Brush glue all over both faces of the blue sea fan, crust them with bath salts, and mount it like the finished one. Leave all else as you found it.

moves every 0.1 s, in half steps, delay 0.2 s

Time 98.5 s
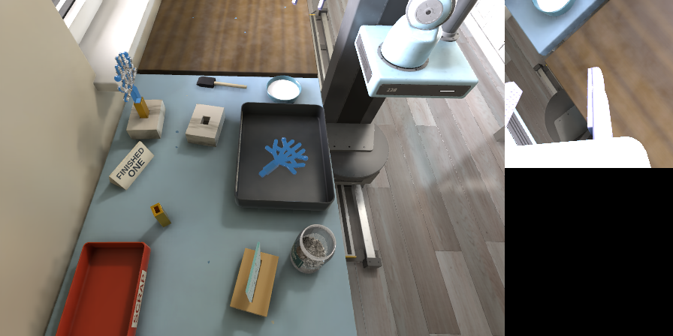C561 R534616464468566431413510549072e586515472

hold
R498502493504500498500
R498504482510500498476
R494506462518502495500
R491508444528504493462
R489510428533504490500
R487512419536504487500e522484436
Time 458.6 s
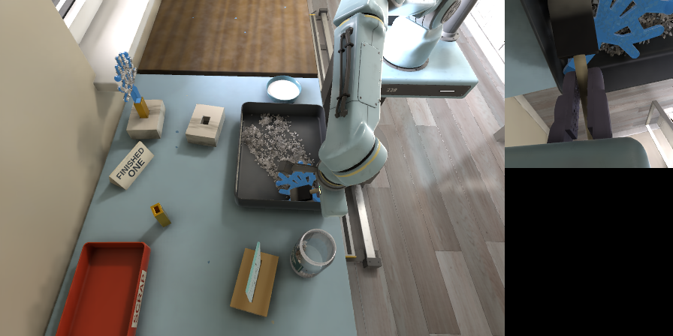C561 R542640317499599517495483598008e557567385

R497492500
hold
hold
hold
hold
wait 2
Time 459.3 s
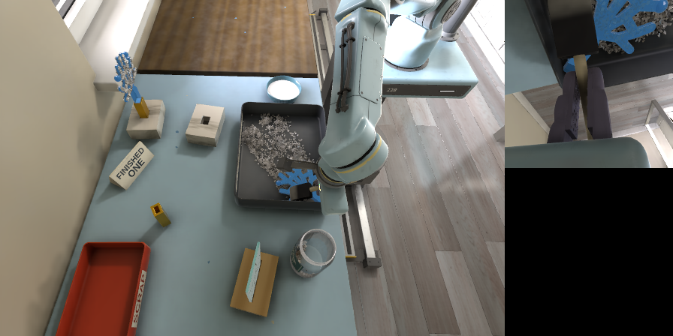C561 R541638317499599517495483598008e558566386

R502500504497516503500
R505500507493534505500
R508500512493552505500e486488528
R509500516493566505500e485488526
R508502518493574507500e490482526
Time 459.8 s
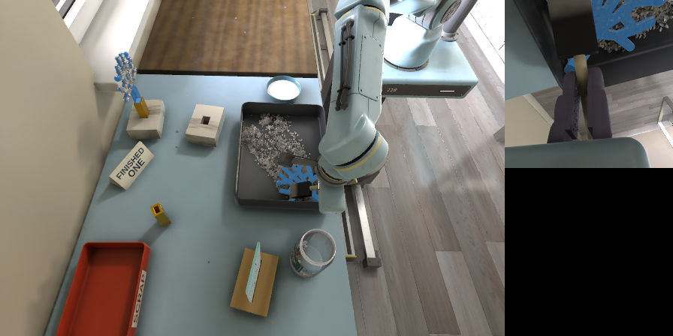C561 R542638318499599514512486598008e556564389

R511500518495574509500e496478523
R511500518499572507500e498482517
R510500519502570504500
R510502519503568503500
R511502518503566503500
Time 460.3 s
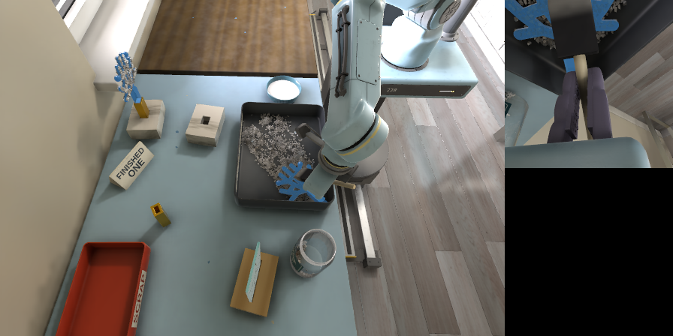C561 R544638323501600510567492574008e555560394

R508506512499552501500
R505512510496538499500
R503512505491522498500
R501510499491508498500
R500506494494504498500
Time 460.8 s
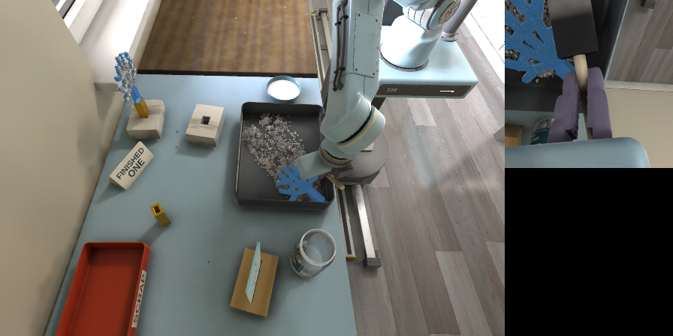C561 R546639327505600508595493530008e554557397

R499504489496506499500
R498502485497506500500
R499502483497506500500e495512493
R501502484497506500500
R498500485496506499500
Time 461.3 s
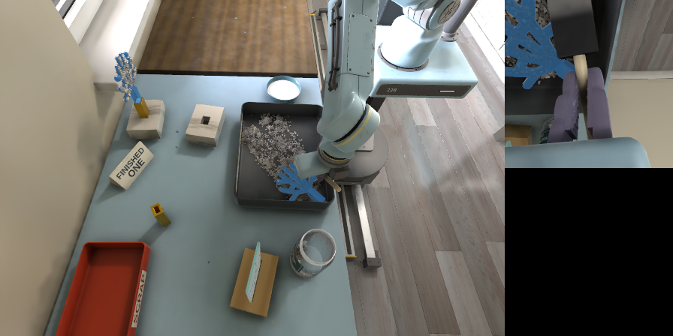C561 R546641325506600503597493523009e553558397

R499500483496508499500
R499502486497508500500
R499502486497506500500
R498500485496506499500
R496500486496508499500
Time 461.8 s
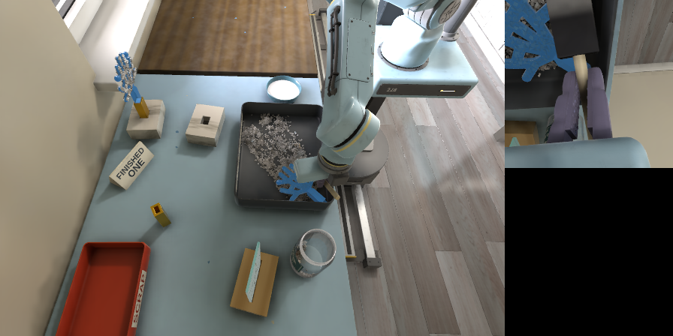C561 R546641321507600500598494516009e553560395

R499500486496508499500
R499500486496508499500
R499500486496506499500
R499500486494506500500
R498500485494508500500
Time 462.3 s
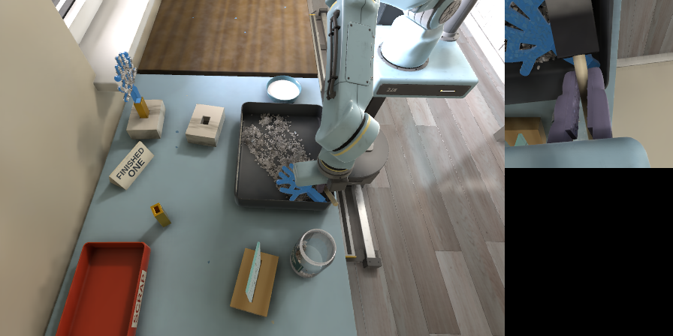C561 R546641317508600497599493510009e553561394

R498498485494508500500
R499500486494508500500
R499500486494508500500
R498502487496506499500
R500502492
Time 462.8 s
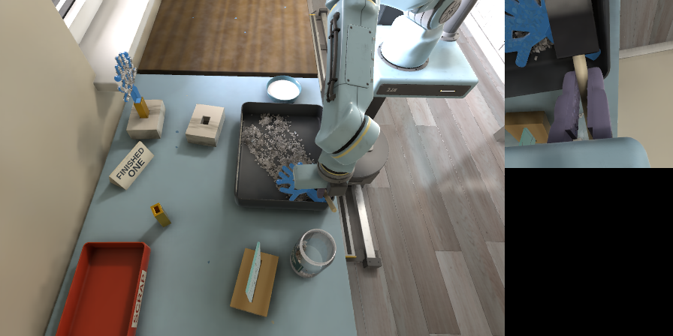C561 R545640313507599491600493503009e554562393

R500500497
R499492501503500500500
R498480506506500500500
R498466517507496501500
R498456533507490501500
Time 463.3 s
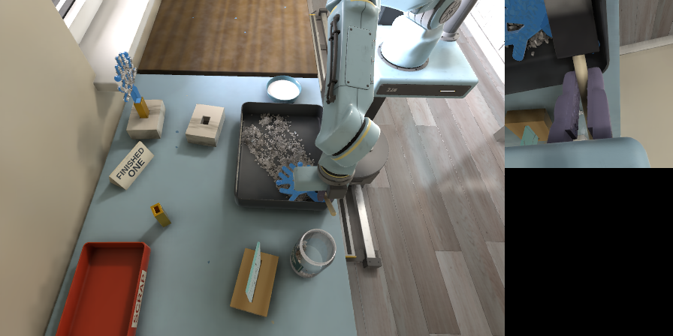C561 R545639312507599492600493501008e554562392

R495454554506484500500e495460544
R493458574503480500500e488454564
R491470594500476500500e485450583
R491484607499472499500e483454594
R488496615499472499500e484460599
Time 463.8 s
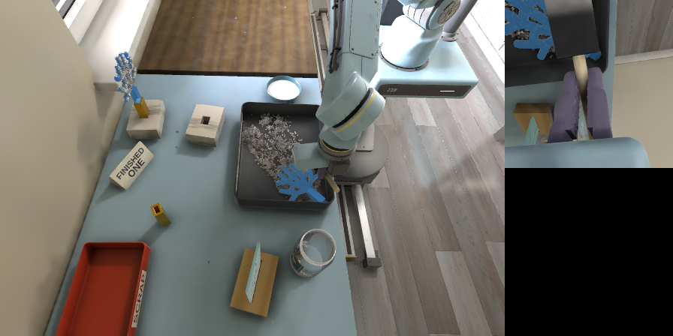C561 R544629323507600497599493512008e554553401

R488500618500474500500e489466600
R488500618500474500500
R488500618499472499500
R487502620500472497500
R487504620501474499500e506480596
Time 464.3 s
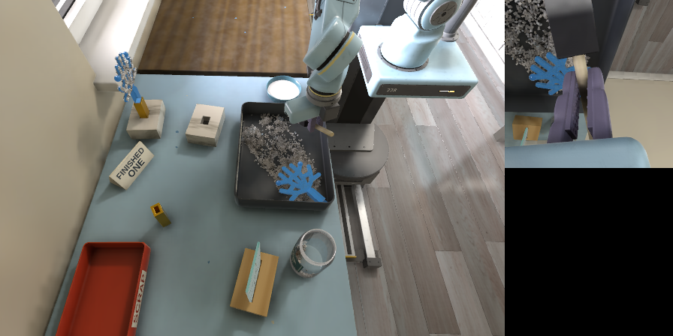C561 R540627354508600498593494536008e551542428

R488508610499476499500e505488590
R489516603499480499500e506494583
R489526584499486499500
R490536569499490499500
R491542546499494499500
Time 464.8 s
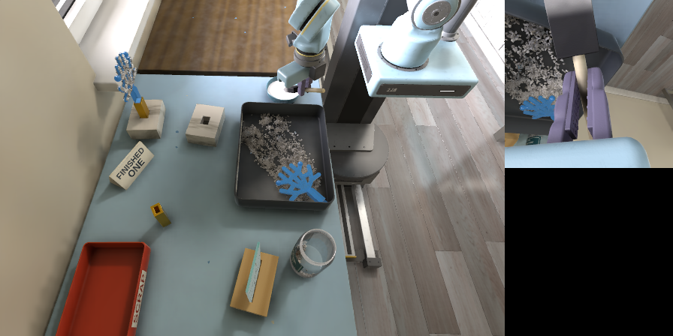C561 R537629385509600499582493557008e552537453

R495542527
R498536511
R499530504
R499522501
R500514500
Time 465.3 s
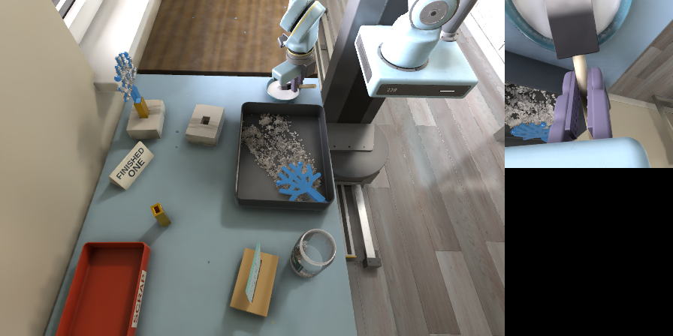C561 R535641397510599498579493561008e549542460

R500506500
R500504500
R499504501
hold
hold
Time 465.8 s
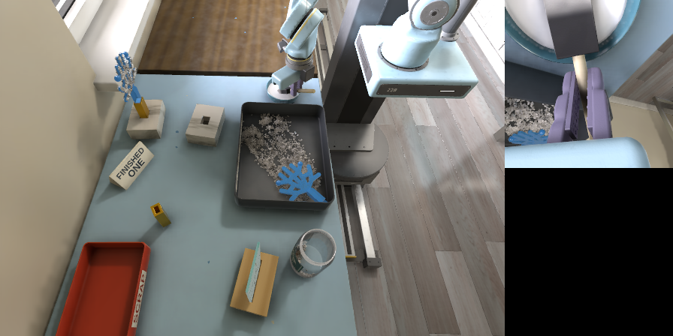C561 R535643397510599498579493561009e548542460

R499496501500498497500
R500490500
R500478497504498498500e504494501
R500466494504496498500
R499456483504494498500
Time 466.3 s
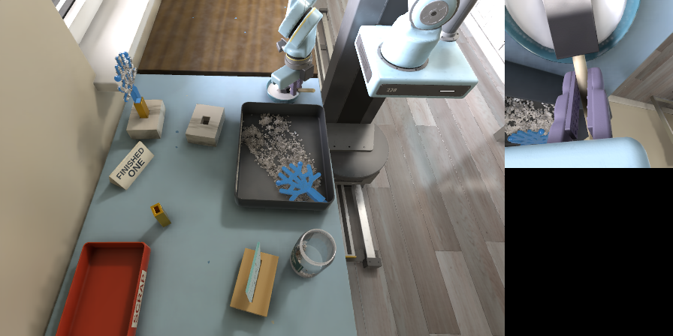C561 R535642397511599499578492562008e548542460

R498450466504494498500
R497454441504494498500
R497462422501492499500
R496474405500490500500e485514430
R495486397500488500500e480526420
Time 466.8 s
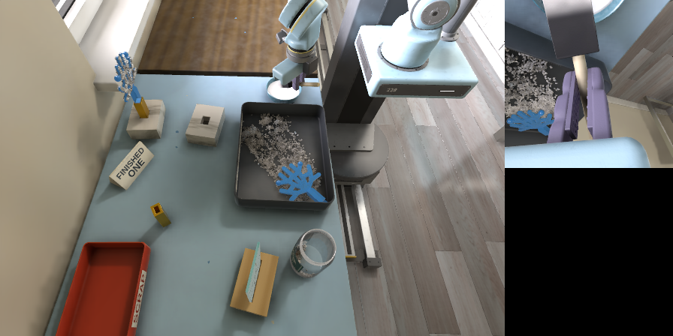C561 R534631389513599503575488565008e551539454

R494496390500488500500e481534410
R495502388500488500500e485538406
R494506390499490501500e489542404
R494510390500488503500e496546403
R494514396501488501500e500550404
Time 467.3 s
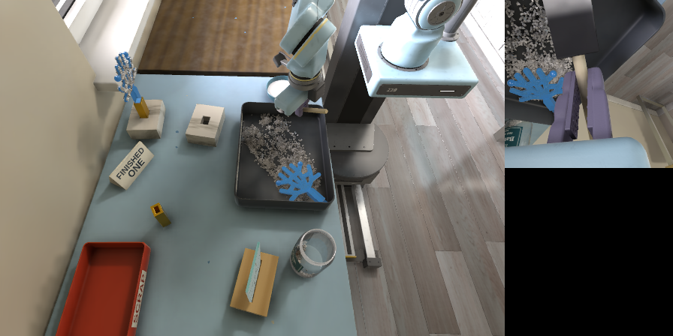C561 R533627358513599505566488574008e546548427

R494518398500490500500
R495524415499492501500
R496526435499494501500
R498522458500496500500
R499520477500498500500
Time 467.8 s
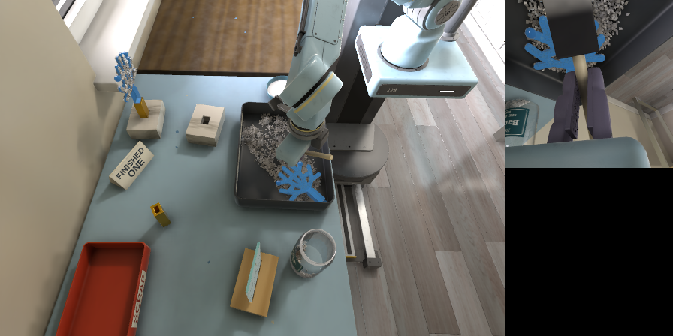C561 R532631334512599506560488579008e547559406

R500518492
R500520497
R500522500497500497500
R500524500
R499520501497500497500
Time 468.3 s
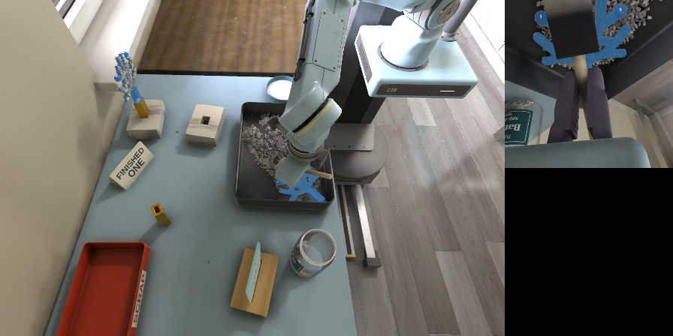C561 R532637327512599506558488580008e547565400

R501512499497500497500
R504504496
R509502492500500497500
R512500489498500496500
R512500489
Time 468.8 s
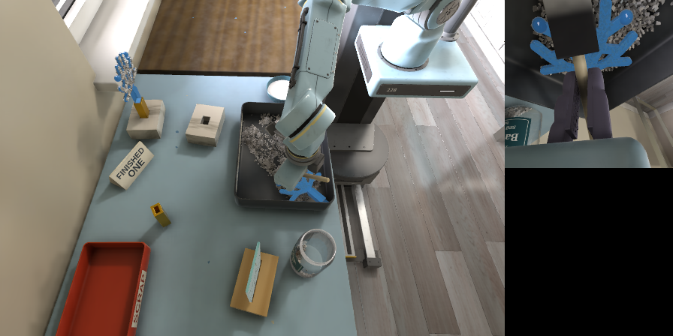C561 R533641327514599504558489581009e547567400

R512500489497500497500
R512502489497500497500
R511502491497502497500
R512502489e496510499
R512502489497500497500e497508497
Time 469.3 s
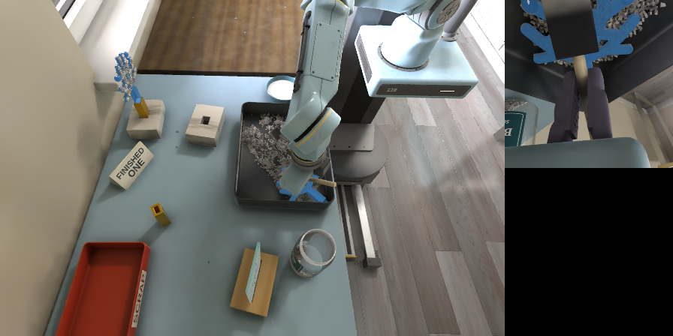C561 R536641324516599503558488581009e547568399

R511502491498500496500e500506497
R511500491
R511500491497500497500
R512500489497500497500
R511500491497500497500
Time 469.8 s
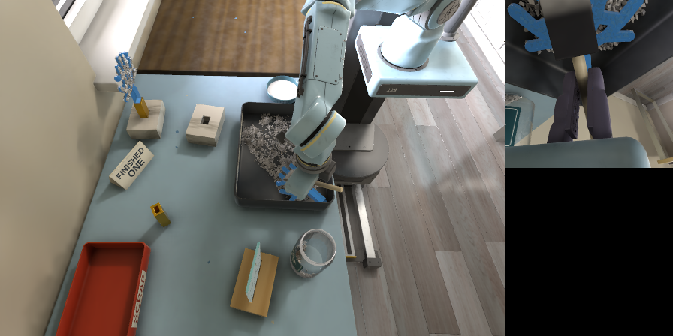C561 R539641321518598501558488581009e547569398

R512500489498500496500
R512500489498502496500
R512500489496502496500
R512500489496500496500
R511500491
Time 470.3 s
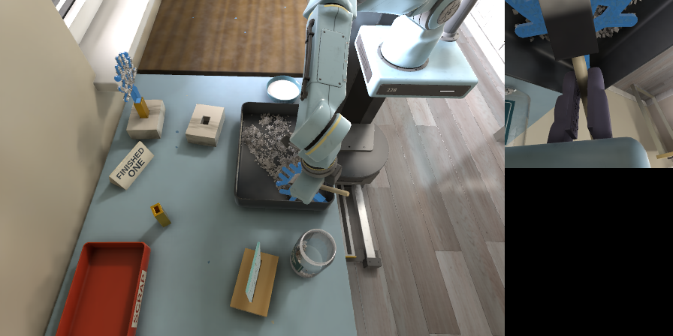C561 R542641319521598499558488580009e547570396

R512502489498500496500
R512502489
R509502490497500497500
hold
R501500499
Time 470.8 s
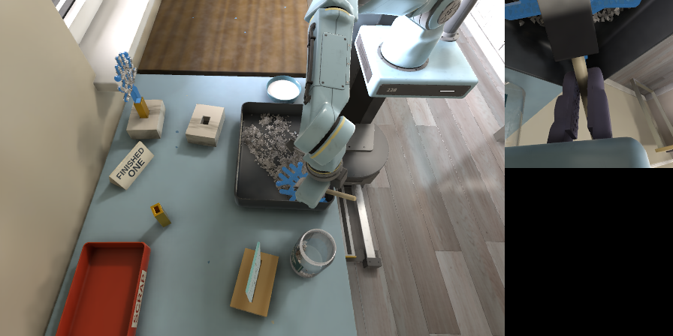C561 R545641316524597497558488581009e548571395

R499494501
R499490501501500501500
R497488503
R499488501501500501500
hold
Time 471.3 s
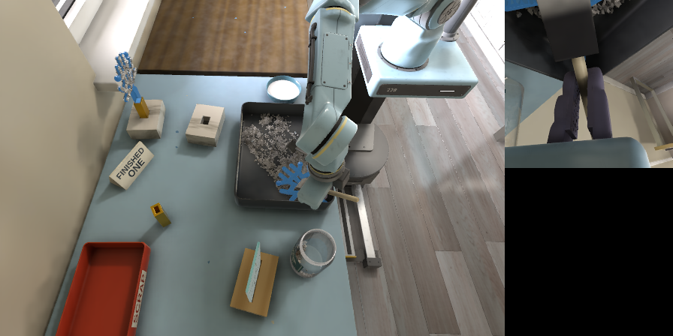C561 R546640316524597497558489581008e548570395

hold
hold
hold
hold
hold
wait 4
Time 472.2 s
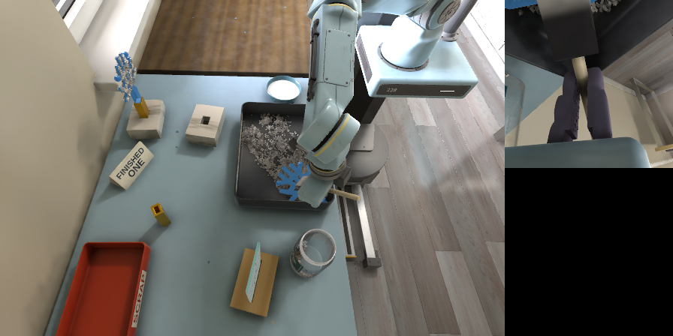C561 R545638316523597497558488581008e549569395

hold
R489500501500488500500
R475500501500472500500
R462502501500456500500
R453502501499446499500
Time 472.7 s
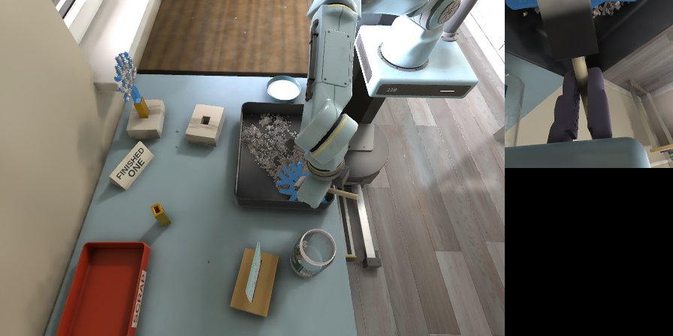C561 R544638316523597499553488584008e549570395

R459508501497454495500
R473512500497468492500
R487514502497484492500
R497512500498496493500
R506506500500498494500
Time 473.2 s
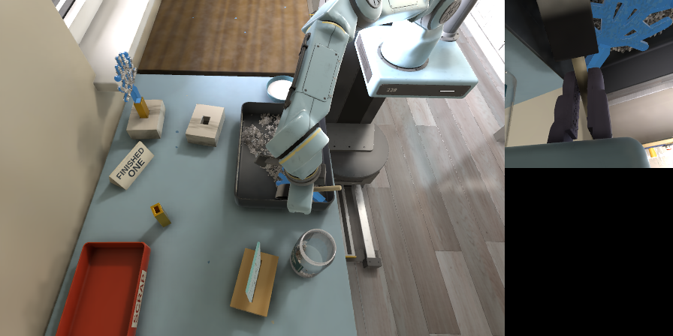C561 R534640316527596506517489598008e550578388

R513502498498496496500
R516500501498496496500
R516500501500496497500e495504503
R514500499500496497500
R513500501500496497500
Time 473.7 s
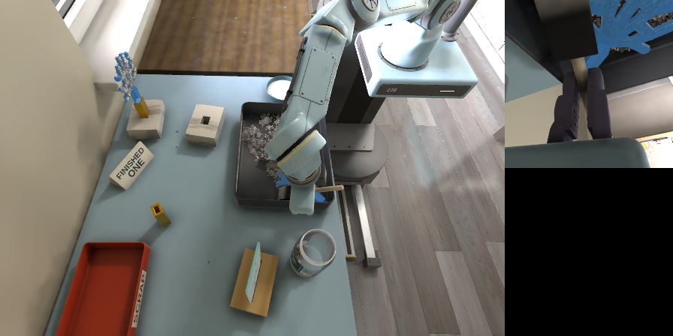C561 R537641316530595506513490599009e549579389

R513500501500494497500
R514502499500494497500
R514500499500496497500
R516500501500496497500
R516500501498496496500
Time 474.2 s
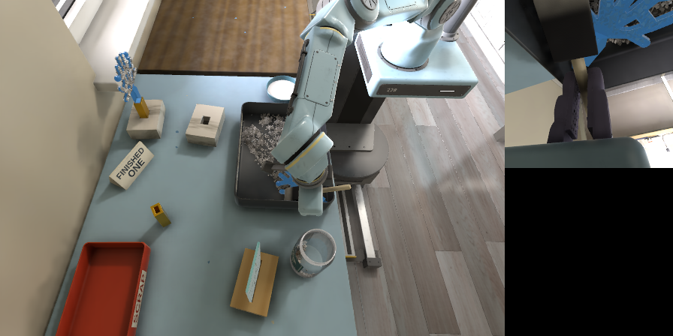C561 R540641316532594507509489599009e549579389

R513500501498496496500
R513500501501496496500
R514500499501494496500
R514500499500494494500
R514500499
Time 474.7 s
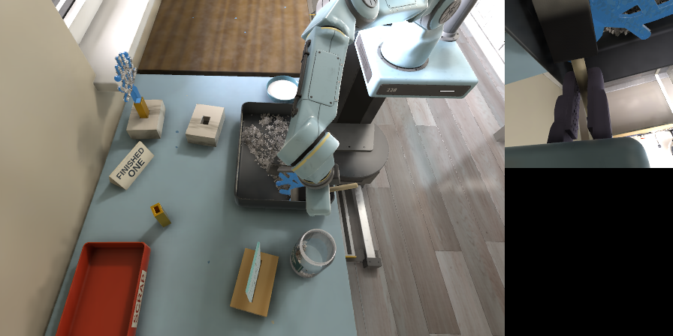C561 R544641316535593509504489599009e550579389

R513500501500496497500
R513500501500494497500
R514500499501494496500
R514500499
R508500500500498497500
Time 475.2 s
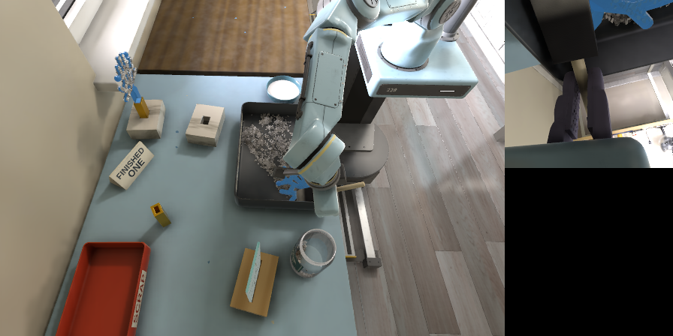C561 R548641316538592511499489599009e550579388

R501498501
R500492503499500501500
R502482507500500506500
R500468518499504507500
R497458530500508506500
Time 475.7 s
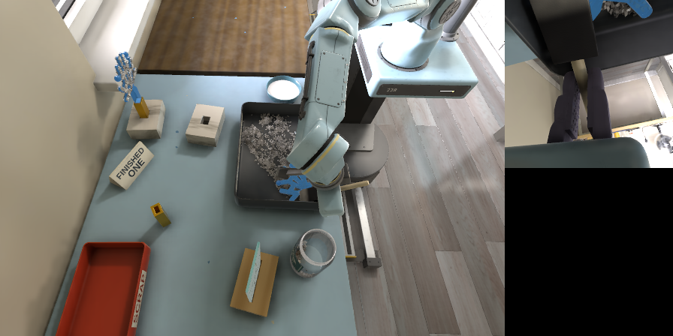C561 R549639317537592511498489599008e550576389

R493452550500514503500e481450563
R493454568500518503500e474448584
R488468589500522500500
R489482603500524497500
R485494613500526497500
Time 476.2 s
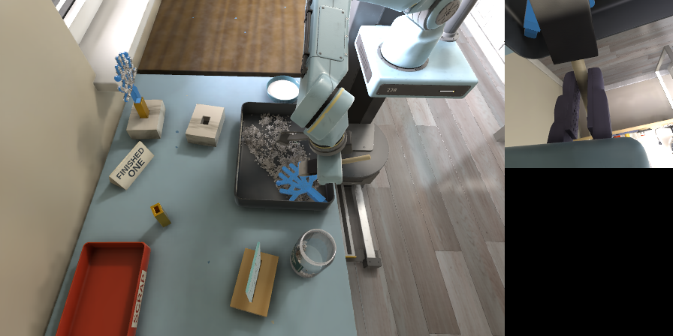C561 R547628333535594506512490599008e544563408

R484500617500524497500e482468623
R484502620500524497500e489472624
R484500617499524499500e498472619
R485500616500524500500e510472616
R485502616501524499500e516476611
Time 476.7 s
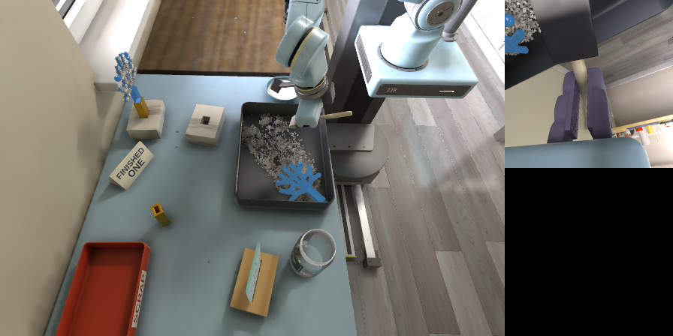C561 R543628364536593496535490593008e540553442

R485510613500522497500e519484605
R486516600500518497500e518492594
R489526581500514497500
R492536566499510499500
R494542546
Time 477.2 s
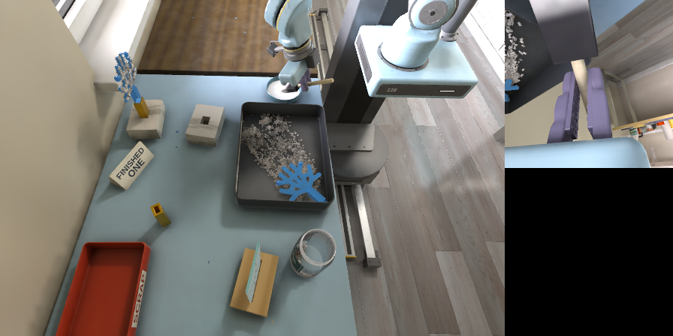C561 R539631393537592489552489585008e544550468

R497542527
R499536513501500499500
R499528504
R499522501
R500514500
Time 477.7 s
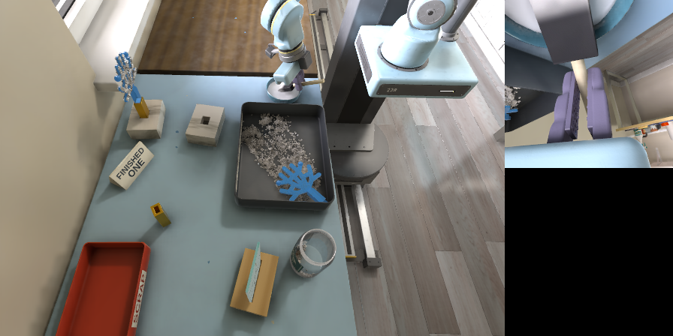C561 R538640400537592488553489584008e543554473

R500508500
hold
R500502500
hold
hold
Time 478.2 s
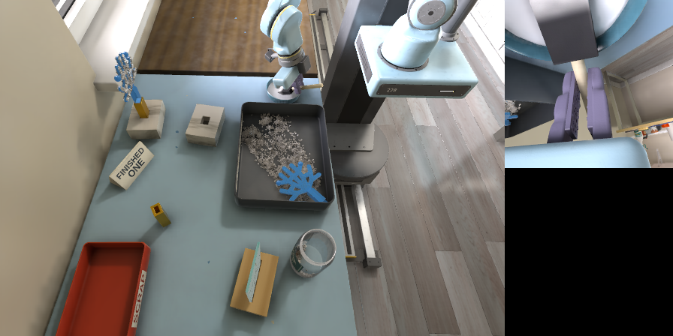C561 R538643400537592488553489584008e542555473

R500496500496502502500
R500488500493504505500
R500476497495506506500
R500466492495506506500
R499458480495506506500e514478505
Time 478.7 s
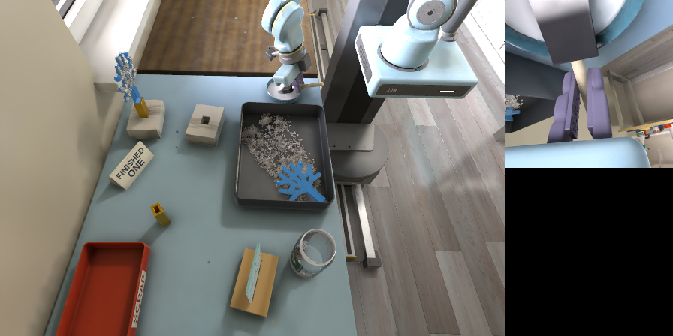C561 R538641400535592485555493583008e543555474

R499452465496508504500e512478492
R498454442497510503500e504480466
R497462419499508501500e494486444
R496474405500508500500e483498426
R494486396500510500500e480506418
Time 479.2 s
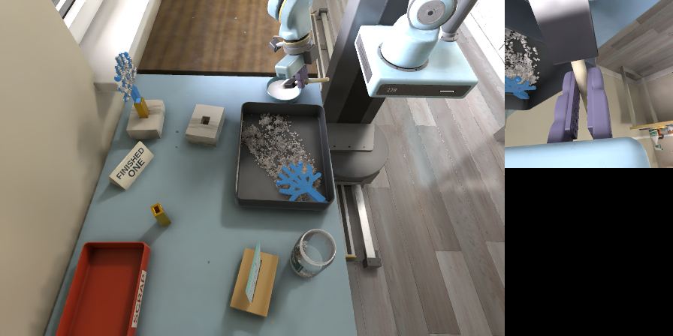C561 R538629387529593479562498579008e546548469

R494496390500512500500e479514409
R495502388500512500500e482518406
R496506387500510500500e486522404
R495508388500510503500e489526404
R494514393500512503500
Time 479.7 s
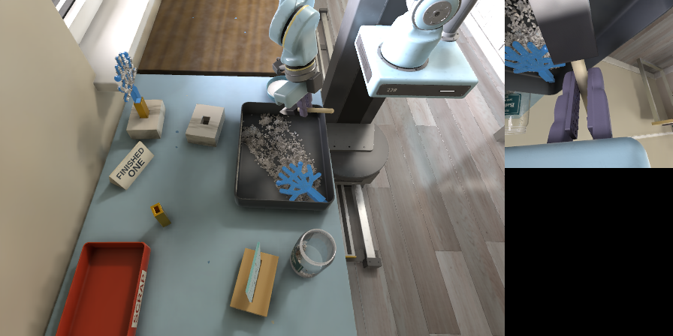C561 R537628357528593477569497572008e541552444

R496520400500510500500
R495524415500508500500
R496526432499508501500
R498522458
R499520477500502500500
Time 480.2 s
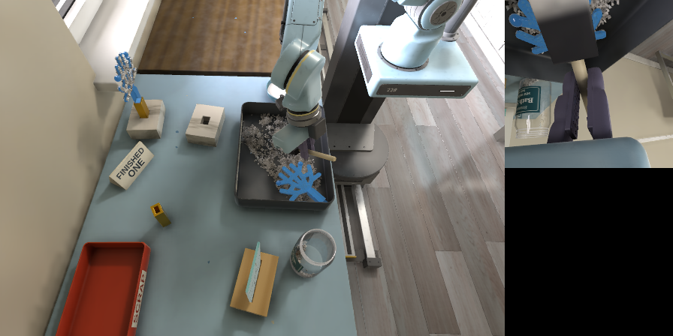C561 R536633332525593474575498566008e540560421

R498520490
R500520497499500499500
R500522500
R500524500497500497500
R500520500497500497500
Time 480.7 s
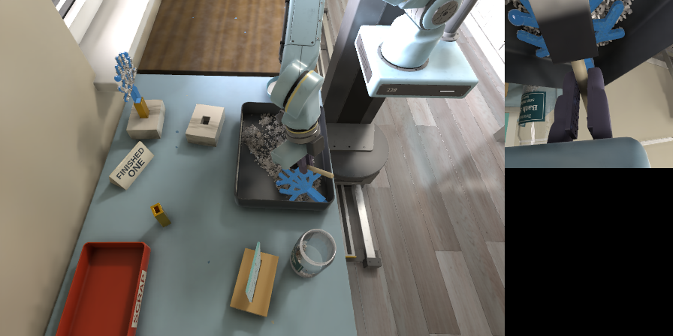C561 R536638329525593474576498565008e539564418

R500512500497500497500
R504504496
R508500491499500499500
R511500488497500497500
R511500488
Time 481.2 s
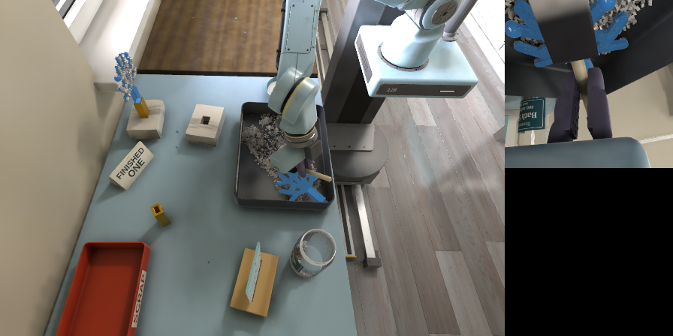C561 R536641328527592472576498565009e538567418

R511500488497500497500e497510497
R511500488e496512499
R508502488497500497500e497510497
R509500487
R511500488497500500500
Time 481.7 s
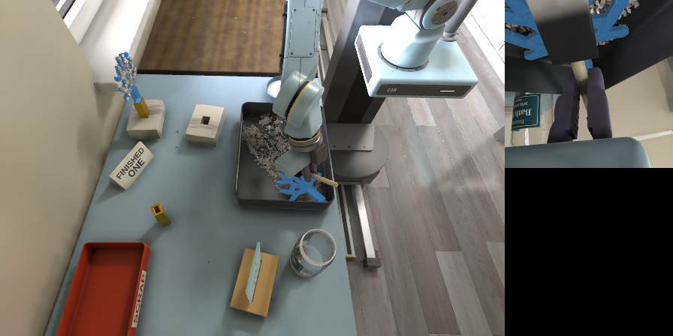C561 R539641325529591470576498565009e538568417

R509500490496502499500
R509500490
R509502487497500497500
R509500487
R511500488497500497500
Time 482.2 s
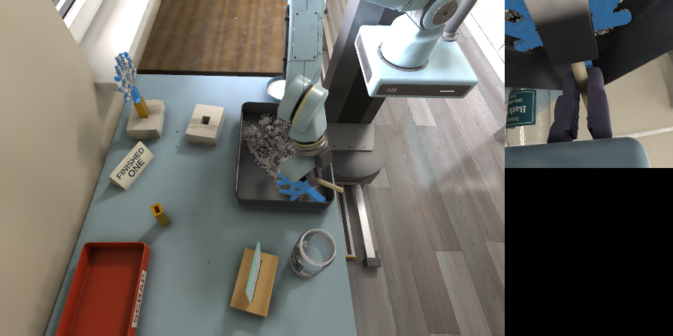C561 R542641322530590467576499565009e538569415

R511500488
R509502490499500499500
R509502490497500497500
R509500490
R509500487
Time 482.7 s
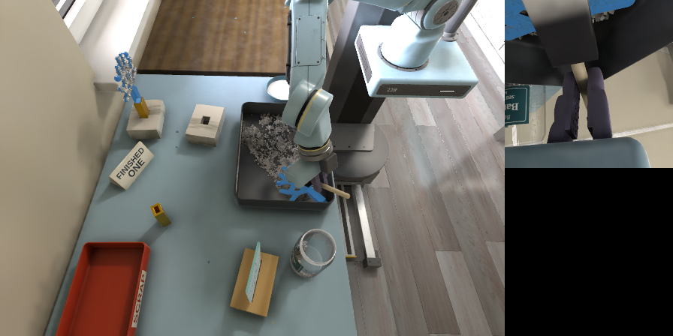C561 R544641319531589466576499565009e539570414

R509500487497500497500
R508500488
R508500488
R507500493499500499500
hold
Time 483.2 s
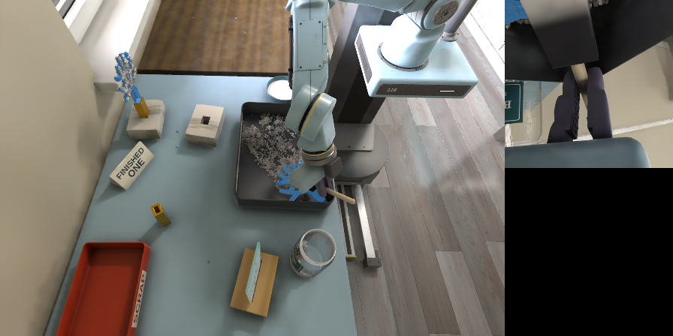C561 R547641316533587464576498565009e539571412

R499494501
R499490501
R497486503
R497486503
hold
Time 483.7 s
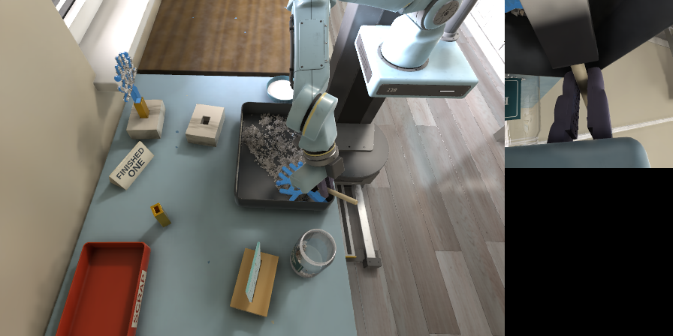C561 R547639316533587464576498565008e539571412

R500498500
hold
hold
hold
hold
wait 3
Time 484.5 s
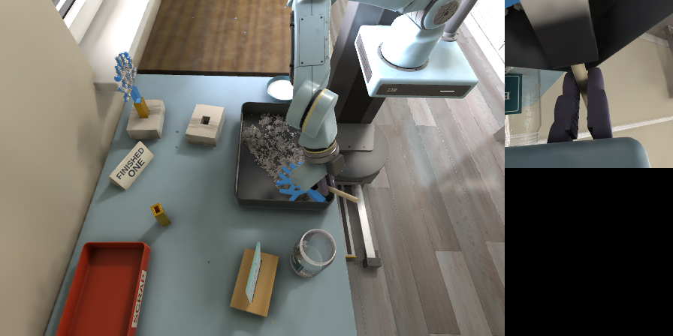C561 R547638316533587464576498565008e539570412

hold
R502500510500512500500
R501500523500528500500
R501498535500544500500
R500502543500554500500
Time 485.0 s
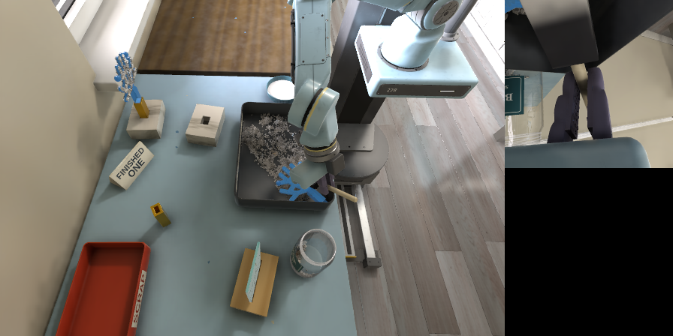C561 R547638318529587460582498557008e539567415

R501506538497548497500e517446532
R501510525494534498500e511468521
R499512513494518498500e503488511
R500510503494506498500
R498506493496504499500
